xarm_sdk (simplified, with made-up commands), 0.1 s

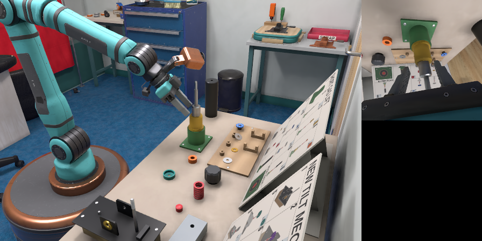R 621 -90 147, 66 2 -75, -3 100 0, 55. Camera 781 -970 606, -18 85 -50, 98 19 -3
arm.set_servo_cartesian([620.9, -90.4, 146.5, -179.7, 41.2, -178.2])
arm.set_gripper_position(427)

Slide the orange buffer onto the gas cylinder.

arm.set_servo_cartesian([602.6, -128.9, 142.3, -179.5, 36.2, -180.5])
arm.set_gripper_position(365)
